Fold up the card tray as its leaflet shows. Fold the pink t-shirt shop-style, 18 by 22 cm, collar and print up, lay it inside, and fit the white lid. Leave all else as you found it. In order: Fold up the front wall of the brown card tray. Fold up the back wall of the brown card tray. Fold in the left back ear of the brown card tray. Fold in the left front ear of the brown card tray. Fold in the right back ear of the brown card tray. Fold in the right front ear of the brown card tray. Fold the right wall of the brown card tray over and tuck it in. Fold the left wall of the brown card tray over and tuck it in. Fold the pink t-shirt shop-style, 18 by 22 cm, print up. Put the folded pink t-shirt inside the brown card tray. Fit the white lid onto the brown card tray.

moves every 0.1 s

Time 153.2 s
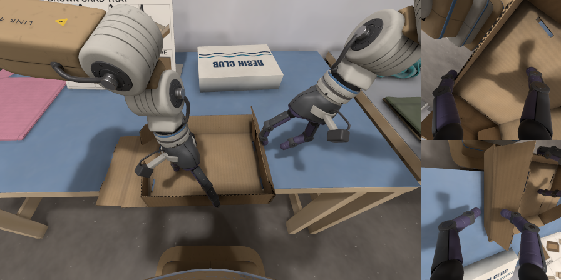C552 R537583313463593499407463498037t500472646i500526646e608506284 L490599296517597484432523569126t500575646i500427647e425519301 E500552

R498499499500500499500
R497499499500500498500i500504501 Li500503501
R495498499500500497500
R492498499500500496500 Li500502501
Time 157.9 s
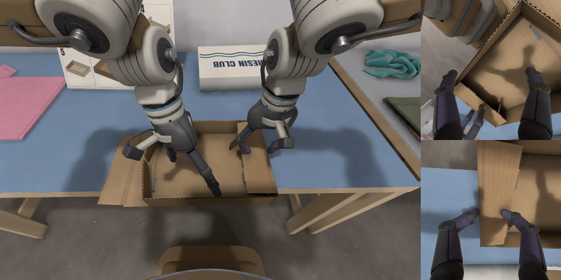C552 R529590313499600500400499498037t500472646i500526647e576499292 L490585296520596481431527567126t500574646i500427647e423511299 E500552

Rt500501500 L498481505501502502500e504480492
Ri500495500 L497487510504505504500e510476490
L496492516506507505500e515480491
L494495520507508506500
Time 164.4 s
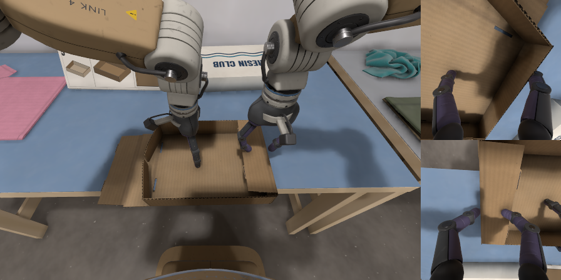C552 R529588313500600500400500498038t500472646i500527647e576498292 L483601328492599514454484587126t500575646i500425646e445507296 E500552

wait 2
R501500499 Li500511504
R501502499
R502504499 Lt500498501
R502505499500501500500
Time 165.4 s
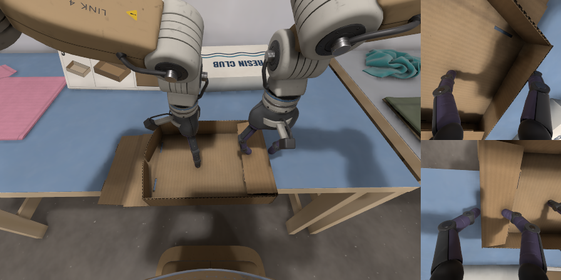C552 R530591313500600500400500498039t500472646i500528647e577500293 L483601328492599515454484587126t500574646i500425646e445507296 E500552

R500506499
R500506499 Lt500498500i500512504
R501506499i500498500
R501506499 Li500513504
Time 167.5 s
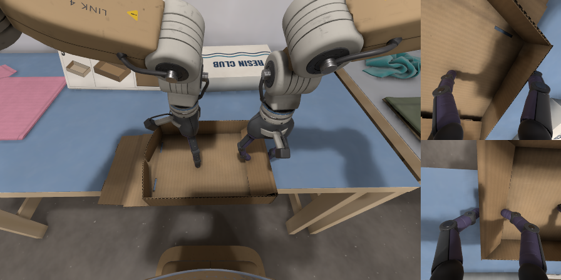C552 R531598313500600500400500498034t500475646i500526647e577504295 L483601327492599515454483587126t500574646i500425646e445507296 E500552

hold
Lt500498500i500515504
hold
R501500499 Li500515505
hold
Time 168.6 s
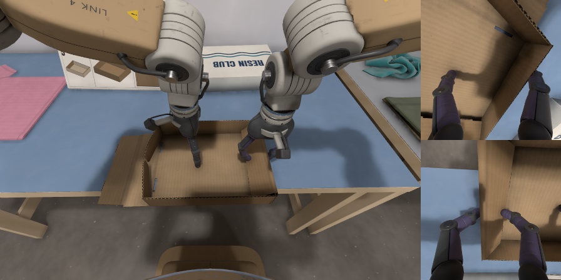C552 R531598313500600500400500498033t500476645i500526647e577504295 L483601327492599515454483587126t500575646i500426647e445507296 E500552

R502501499
R502501499i500491498 Lt500497501
R502501499t500501500
R503501499
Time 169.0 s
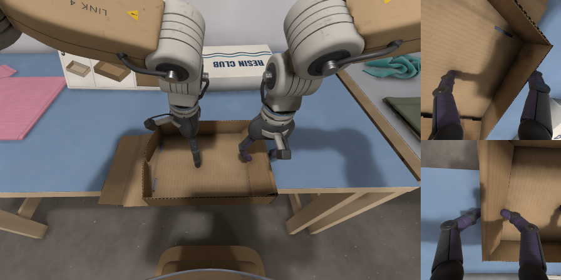C552 R531599313500600500400500498032t500477645i500525647e577504295 L483601327492599515454483587126t500575646i500426646e445507296 E500552

R503501499
R503501499i500493498 Li500516505
R503501499
R503501500i500493498
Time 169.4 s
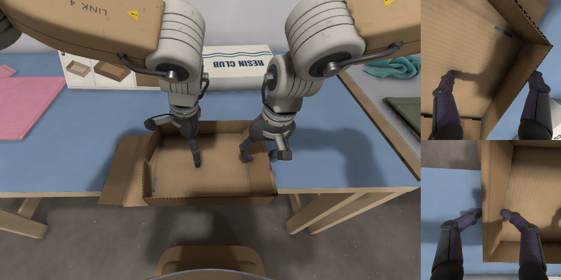C552 R532599313500600500400500498031t500477645i500525646e578505295 L483601327492599515454483587126t500574646i500426646e445507296 E500552

R503501500
R503501499
hold
hold
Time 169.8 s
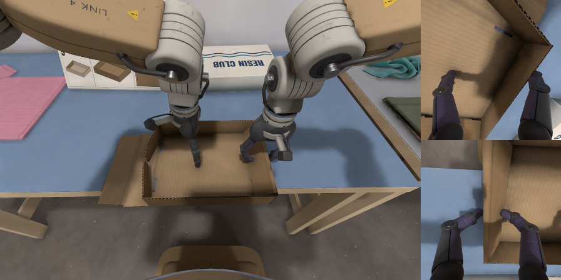C552 R532600313500600500400500498030t500477645i500525646e578505296 L483601327492599515454483587126t500574646i500426646e445507296 E500552

R500499499500500500500 L500499499500500500500
hold
Rt500503499i500493499 Li500507502
Rt500504499 Lt500501500i500498499
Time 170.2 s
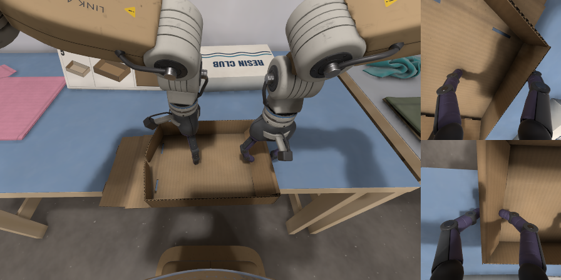C552 R532600313499600500400499498028t500477645i500522645e578505295 L483600327493599513455485588120t500574646i500436650e444507295 E500552

Rt500504499 Li500496499
Rt500505499i500493499 L500501499i500494498
Rt500506498i500491498 L500503499i500492498
Rt500507498i500490498 L499504499t500499500i500492498
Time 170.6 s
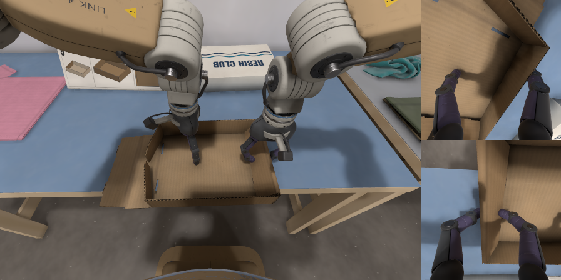C552 R532600313499600500400499498027t500478645i500521646e578505295 L483600328492599514455484588125t500575646i500433649e444507295 E500552

Rt500508498i500489497 L500505498i500491497
Rt500509497i500488496 L500506498i500491496
Rt500510497i500487496 Li500490496
Rt500511497i500486496 Li500490496
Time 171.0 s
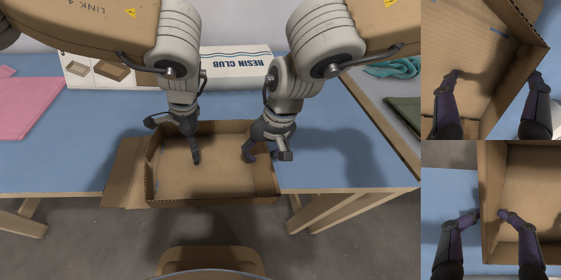C552 R532600313500600500400500498023t500479645i500518645e578505295 L483601328493599513454485588126t500574646i500431648e444507296 E500552

Rt500512496i500486495 L501506497t500501500i500489496
Rt500513496i500485495 Li500489496
Rt500515495i500485495 L501506497i500488496
Rt500516494i500485494 L500506497i500489495
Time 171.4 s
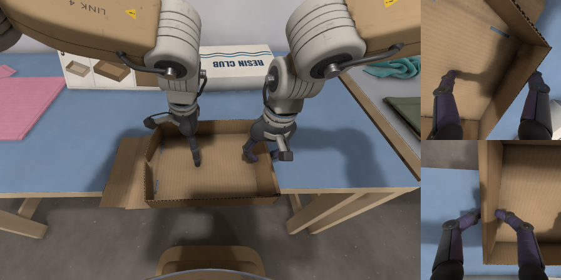C552 R532600313500600500400500498016t500480645i500514644e578505295 L483601328493599513454486588126t500575646i500424646e444507296 E500552

Rt500516494i500486494 Li500491496
Rt500516494i500485494 L499505497t500499500i500495498
Rt500517493i500484493 L500506497i500497499
Ri500483492 Li500499499
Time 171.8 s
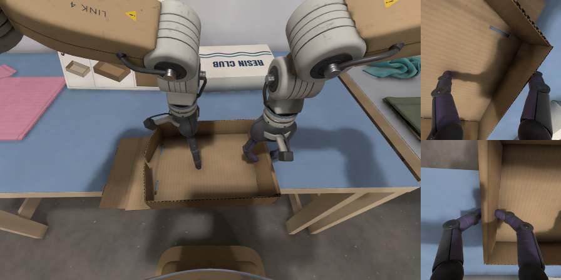C552 R533600313500600500400500498016t500481645i500514644e578505295 L482602328493599513454486588126t500575646i500420644e444508296 E500552

Rt500518492i500482491 Li500501500
Rt500519492i500481491 Li500502501
Rt500520491i500480490 Li500503502
Rt500521491i500479490 Li500504502
Rt500521490i500478489 Li500505502
Rt500522490i500476488 L499506498i500506503
Li500507503
Rt500523489i500474487 Li500509504
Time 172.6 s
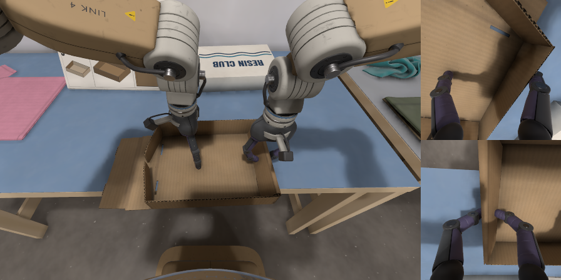C552 R532600313500600500400500498015t500481645i500513644e578505295 L483602328494599512454487588126t500575646i500421644e443508296 E500552

Rt500524488i500473486 Li500510504
Li500511504
Rt500526487i500472484 L499506499i500512505
Ri500471484 L499506499i500512505
Rt500527486i500470483 Li500513506
Ri500469482 Li500515506
Rt500528485i500468481 Lt500499501
Rt500526487i500470483 Li500516506
R497499499t500521490i500476488 Li500517506
R497500499t500517493i500482492 Lt500498501i500518506
R497501499t500514494i500486494 Lt500497501i500519507
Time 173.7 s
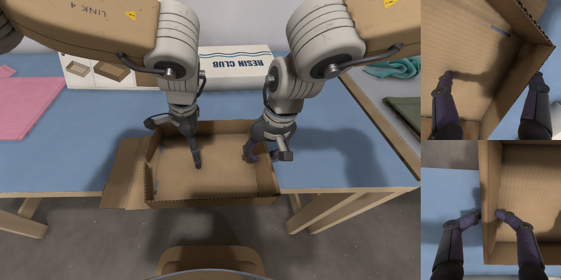C552 R532600313500600500400500498015t500481645i500513644e578505296 L483602328494599511454487588126t500576646i500422645e443508297 E500552

R497502499t500513495i500489496 Li500520507
R497503499t500511496i500491497 Lt500497501i500520507
R497504499i500492498 Lt500497501i500521507
R498505499t500510497i500493498 Li500522507
R498506499i500494498 Li500523507
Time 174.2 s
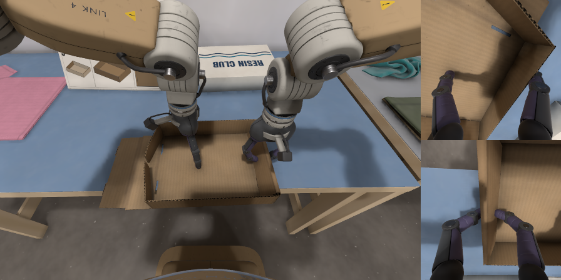C552 R532600313500600500400500498016t500480645i500513644e578506296 L483602328494599511454488588126t500574646i500422645e443508297 E500552

R498506499t500510497i500495499
R498506499t500510497 Li500524507
R498507499i500495500
Lt500499500i500525507
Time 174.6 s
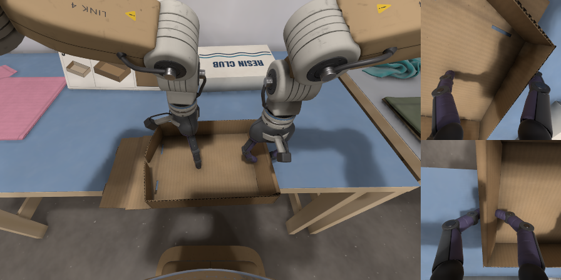C552 R532602313500600500400500498018t500480645i500515644e578507297 L483602328494599511454488588126t500574646i500423645e443508297 E500552

Ri500494499 Li500526507
hold
Li500526507
R498504499 Li500527507
Lt500500501
Li500528507
hold
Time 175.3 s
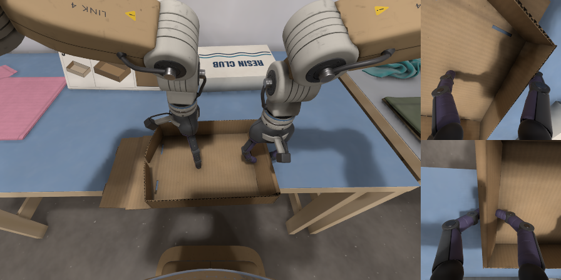C552 R532602313500600500400500498018t500480645i500515645e578507297 L483602328495599511454488588126t500576646i500424646e443508297 E500552

L498506501
Lt500497501i500529507
hold
R498505499 Lt500497501
R498506499 Li500530507
R498507499
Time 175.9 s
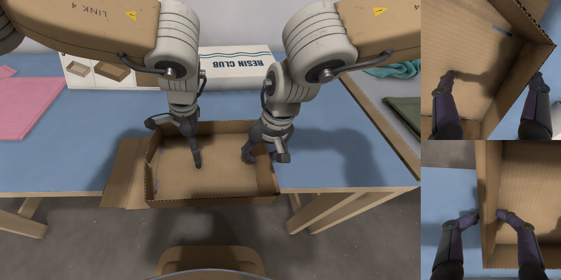C552 R532602313500600500400500498019t500480645i500516645e577507297 L483602328494599511455488588126t500575646i500424646e443508297 E500552

R498507499
R499506499 Li500531507
hold
R500504498
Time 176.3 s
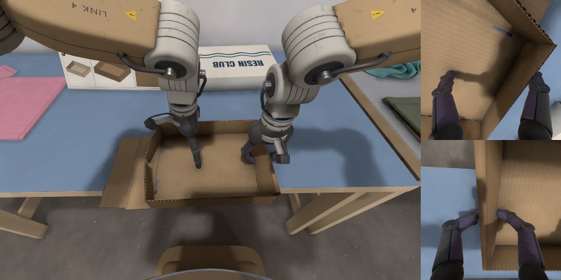C552 R532603313499600500400499498020t500480645i500517645e578508297 L483602328495599510455488588126t500574646i500424646e443508297 E500552

R500502498 Li500532507
R500501499
R501501499
L497505501i500533507
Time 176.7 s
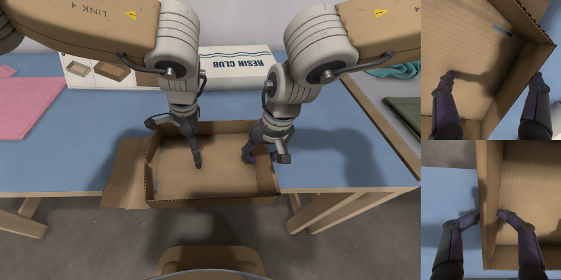C552 R533603313499600500400499498020t500481645i500518645e578507297 L483602327495599510455488588126t500574646i500425646e443508297 E500552

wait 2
Rt500513495i500486496 Li500533507
Rt500522489i500472487 Lt500498500
R501501498t500531483i500461477
Ri500460477
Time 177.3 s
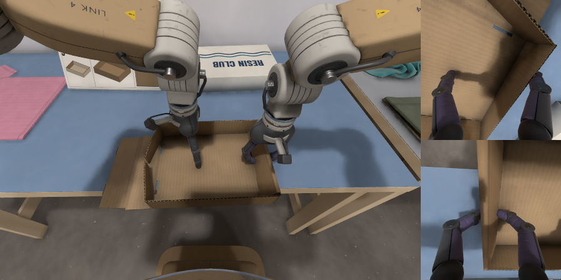C552 R533603313499600500400499498017t500483644i500517645e579507297 L483602327495599510454488588126t500573646i500425646e443508297 E500552

R501501499 Li500533507
R501501499
Lt500500501i500533507
R500500498i500465479
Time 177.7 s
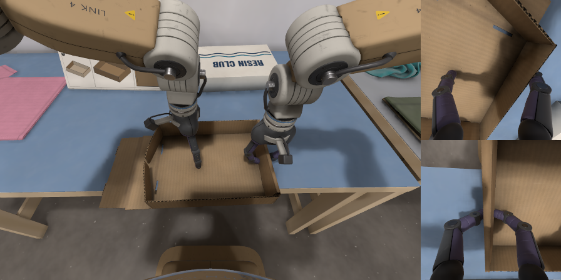C552 R534603313500600500400500498003t500487643i500507642e579508297 L483602327494599510455488588126t500574646i500426646e443508297 E500552

R500499498i500469481 Lt500500501
Rt500527485i500472484 Li500533507
R499498499
R499498499t500526485i500470482
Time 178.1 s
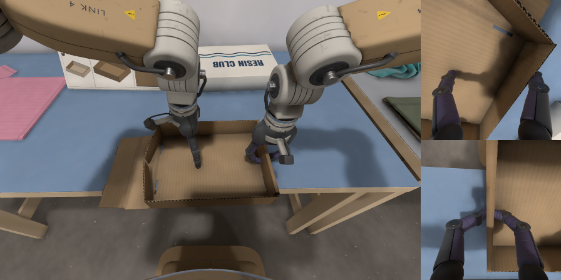C552 R534603313500600500400500498002t500489643i500508643e579508297 L483602327494599511455488588126t500576646i500426647e443508297 E500552

R499498499
hold
R499498498 Lt500497500
hold
hold
Li500532507
L497506502
hold
Lt500500501
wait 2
Li500531507
hold
